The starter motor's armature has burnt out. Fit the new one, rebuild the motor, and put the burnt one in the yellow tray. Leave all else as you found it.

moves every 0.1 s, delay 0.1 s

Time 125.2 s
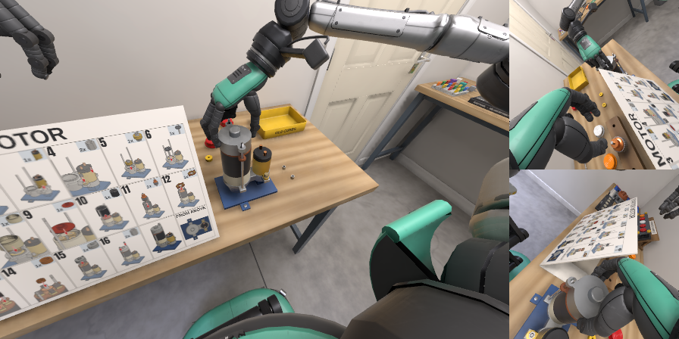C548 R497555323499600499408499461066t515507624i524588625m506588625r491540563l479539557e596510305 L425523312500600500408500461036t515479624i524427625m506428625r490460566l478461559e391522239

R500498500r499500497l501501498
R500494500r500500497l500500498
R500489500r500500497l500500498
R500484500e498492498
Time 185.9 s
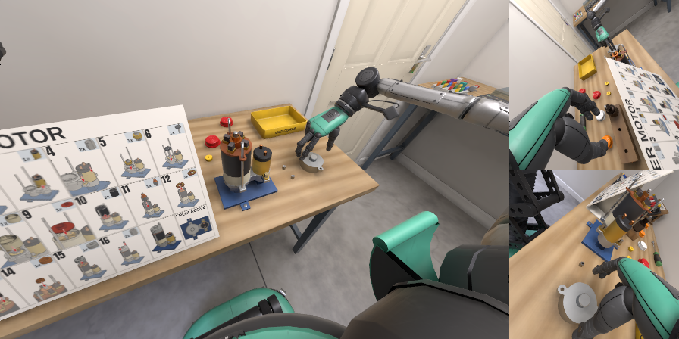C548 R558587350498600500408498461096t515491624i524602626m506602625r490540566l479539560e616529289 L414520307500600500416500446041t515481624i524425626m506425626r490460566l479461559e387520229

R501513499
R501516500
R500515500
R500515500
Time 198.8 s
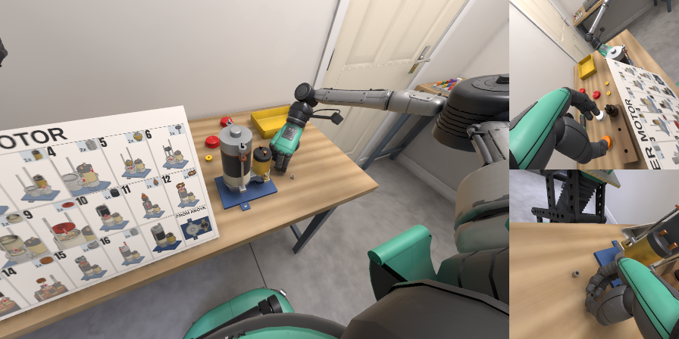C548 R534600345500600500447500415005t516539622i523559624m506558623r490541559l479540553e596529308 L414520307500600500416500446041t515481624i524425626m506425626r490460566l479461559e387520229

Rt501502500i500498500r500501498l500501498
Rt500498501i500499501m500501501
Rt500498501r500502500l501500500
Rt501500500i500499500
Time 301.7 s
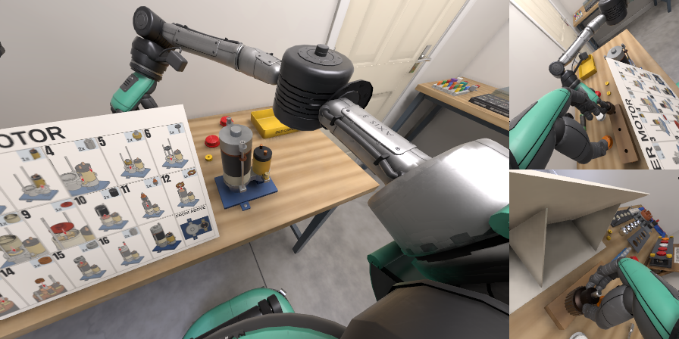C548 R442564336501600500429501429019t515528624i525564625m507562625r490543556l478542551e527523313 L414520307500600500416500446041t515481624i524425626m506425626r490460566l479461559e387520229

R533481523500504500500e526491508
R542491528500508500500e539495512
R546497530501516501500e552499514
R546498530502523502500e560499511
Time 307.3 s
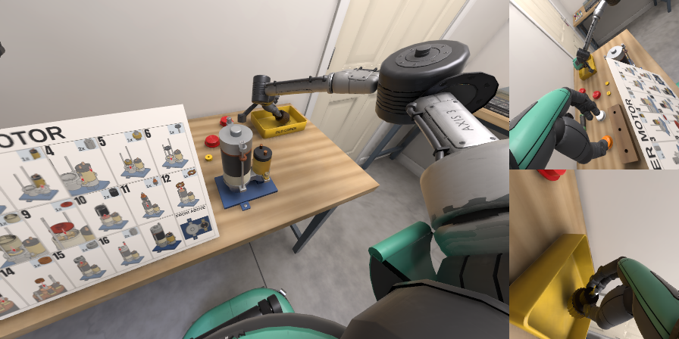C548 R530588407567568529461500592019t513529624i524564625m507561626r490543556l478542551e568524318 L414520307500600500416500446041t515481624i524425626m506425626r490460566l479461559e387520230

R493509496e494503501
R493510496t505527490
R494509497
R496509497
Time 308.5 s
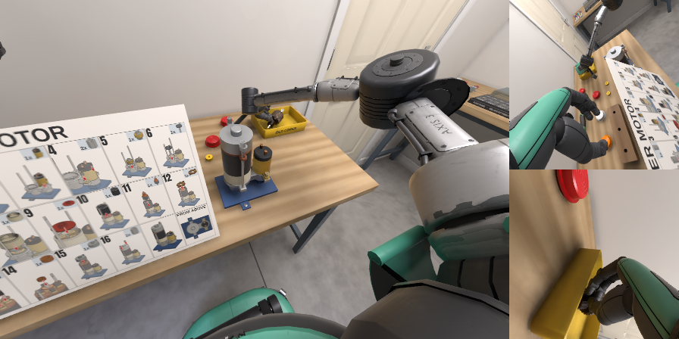C548 R524592405567568529461499592000t512540621i523555624m506550621r490542559l479541554e564527320 L414520307500600501416500446041t515481624i524425626m506425626r490460566l479461559e387520230

R504507501t504497502i500503501m500506504r500500502l500500502
R503505501t504490502i500509501m501514504r500500503
R503503501t503486502i500513501m501519504r500501504
R501501500t502487502i500511501m501520505r500498504l500500502
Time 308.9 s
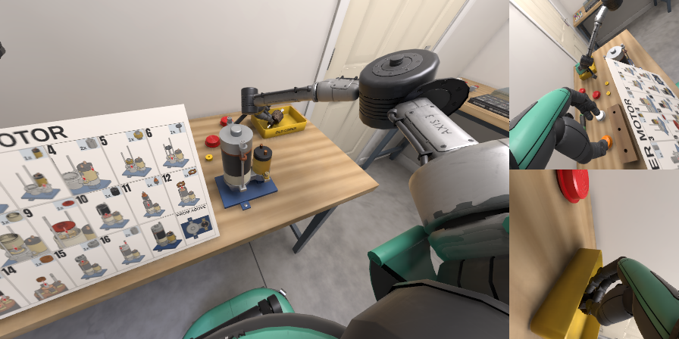C548 R524593404567568529461499592008t514534623i523561625m506553621r490542562l478540555e564527320 L414520307500600501416500446041t515481624i524425626m506425626r490460566l479461559e387520230

R500499499t502491501m501516503r500498504
R498496499t501496500m500506500l500500502
R497492498t501500500m500500499r500500501
R497488498t500501500m500497500
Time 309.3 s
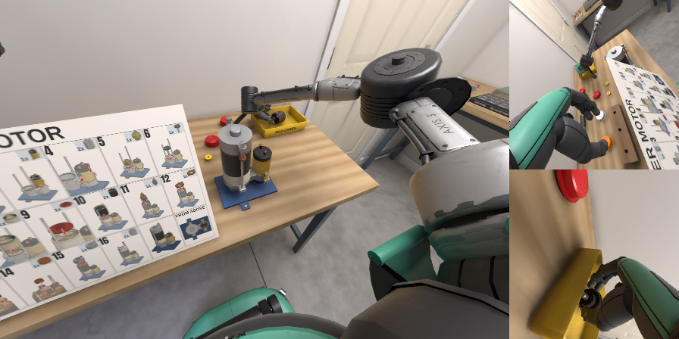C548 R524591404567568529461500592032t515523624i523569625m506572625r490540566l478540558e564526319 L414520307500600500416500446041t515481624i524425626m506425626r490460566l479461559e387520230

R495482498l500499501
R493475498
R491464496498500505500e504483498
R491455494495501511500l501500501e512479495
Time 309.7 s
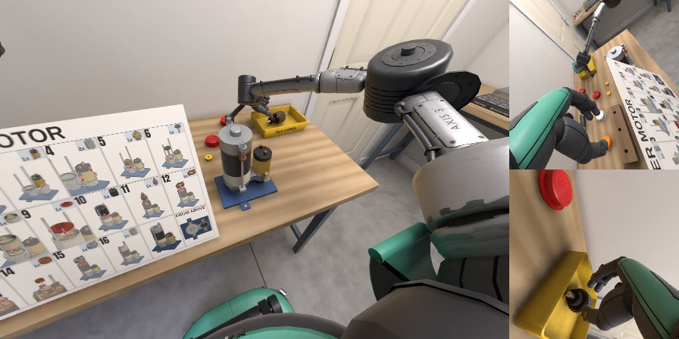C548 R521581402565570528461500592030t515524624i523569626m507569625r490540566l478540559e565521318 L414520307500600500416500446041t515481624i524425626m506425626r490460566l479461559e387520229

R498450489494500515500e523478493
R508451483493500517500l501500501e536481489
R521458477493500517500e548488483
R532465473492501517500e553493479
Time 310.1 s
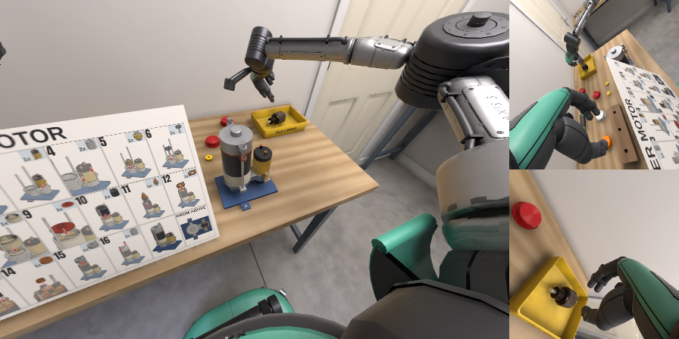C548 R523562396547586521461499592030t515524624i523569626m507569625r490540566l479540560e579514314 L414520307500600501416500446041t515481624i524425626m506425626r490460566l479461559e387520230

R538472471492501517500
R539471471492500518500
R540474470492500518500
R539473471492500517500
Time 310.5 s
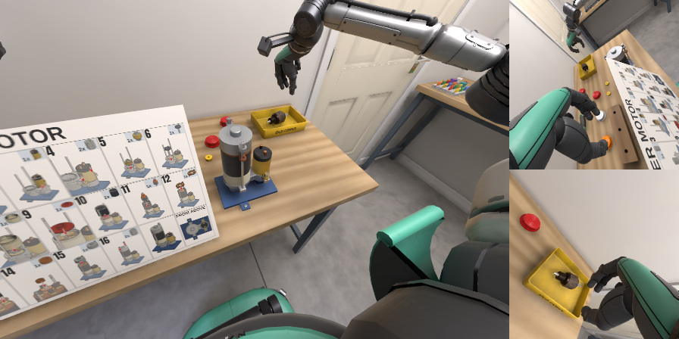C548 R537550383523597511461499592030t515524624i523569626m507569625r490540566l479539560e602516302 L414520307500600500416500446041t515481624i524425626m506425626r490460566l479461559e387520230

R536476473492501515500
R532479476493501514500
R525484481494500511500
R518489486496500508500
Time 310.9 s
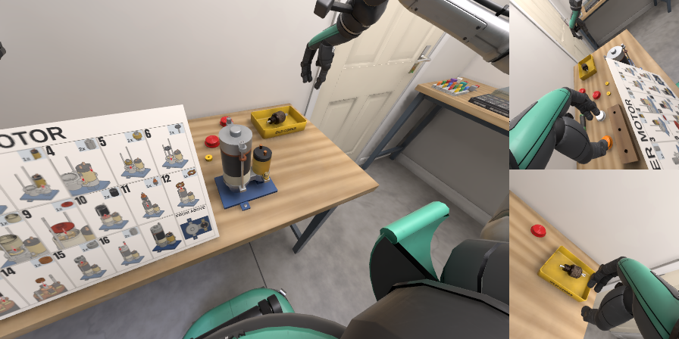C548 R550541372503600502461499592030t515524624i523569626m507569625r490540566l479539560e614522291 L414520307500600500416500446041t515481624i524425626m506425626r490460566l479461559e387520230

R509494493
R503498498
R500500500499500500500
hold
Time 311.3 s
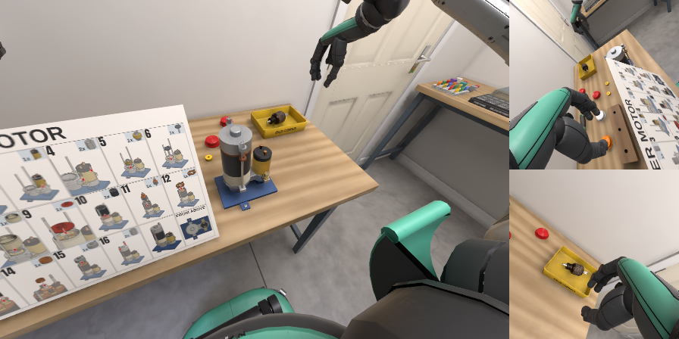C548 R552540370500600501461499592030t515524624i523569626m507569625r490540566l479539560e615523289 L414520307500600500416500446041t515481624i524425626m506425626r490460566l479461559e387520230

hold
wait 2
R500500501
R501501501
hold
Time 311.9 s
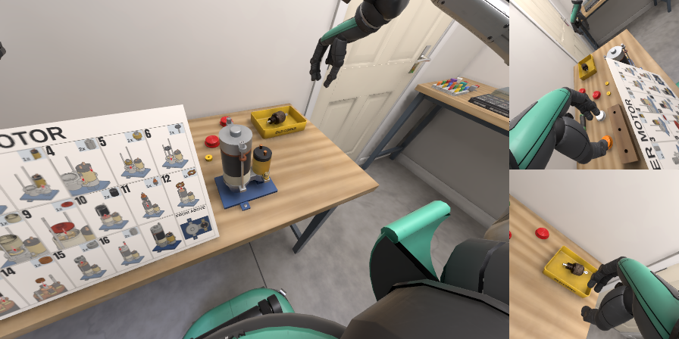C548 R552540371500600500461500592030t515524624i523569626m507569625r490540566l479539560e615523289 L414520307500600500416500446041t515481624i524425626m506425626r490460566l479461559e387520230

hold
hold
hold
hold
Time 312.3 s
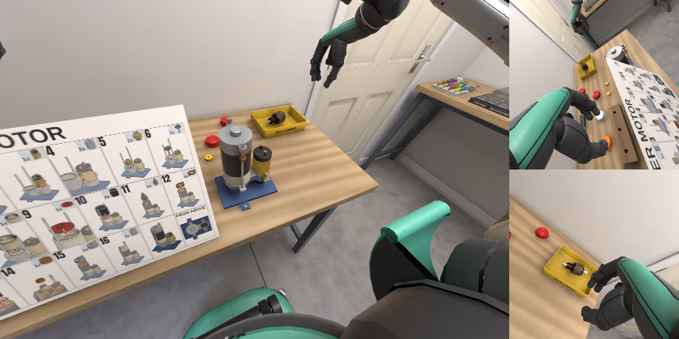C548 R552540371500600500461500592030t515524624i523569626m507569625r490540566l479539560e615523289 L414520307500600500416500446041t515481624i524425626m506425626r490460566l479461559e387520230

hold
hold
hold
hold
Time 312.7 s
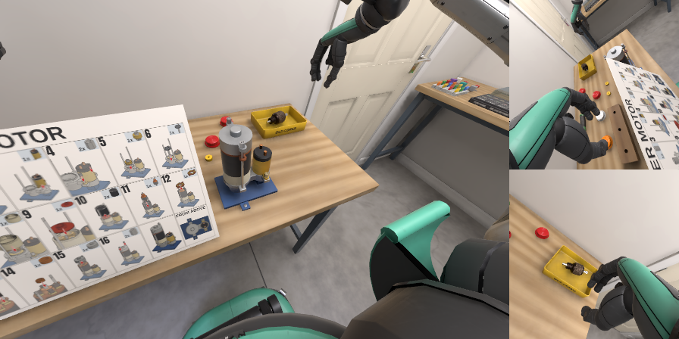C548 R552540371500600500461500592030t515524624i523569626m507569625r490540566l479539560e615523289 L414520307500600500416500446041t515481624i524425626m506425626r490460566l479461559e387520230

done
